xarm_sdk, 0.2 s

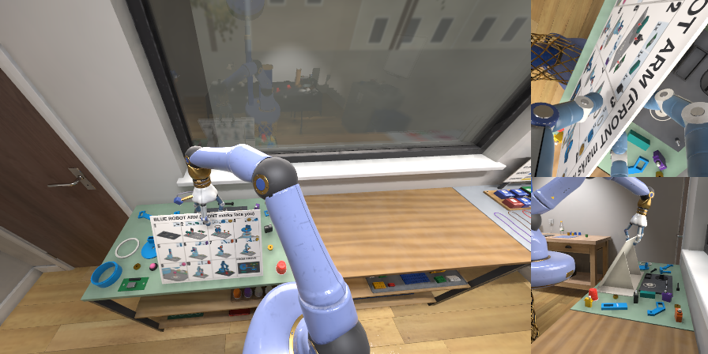R 454 331 1043, -25 0 -97, 97 0 -25, 45, tips 0 -28 147, 28 16 147, -28 16 147. Base. Camera 24 145 1624, 75 -6 -66, -8 -100 0
arm.set_servo_cartesian([453.9, 331.2, 1042.8, -165.5, -0.1, 90.1])
arm.set_gripper_position(272)
arm.move_thumb(0.0, -28.2, 147.1)
arm.move_index(27.8, 15.9, 146.8)
arm.move_middle(-27.8, 15.8, 146.8)
base.move(0.0, 0.0, 0.0)

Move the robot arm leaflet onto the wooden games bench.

arm.set_gripper_position(209)
arm.move_thumb(0.0, -22.2, 147.1)
arm.move_index(22.8, 12.9, 146.8)
arm.move_middle(-22.7, 12.8, 146.8)
base.move(0.0, -0.1, 0.0)
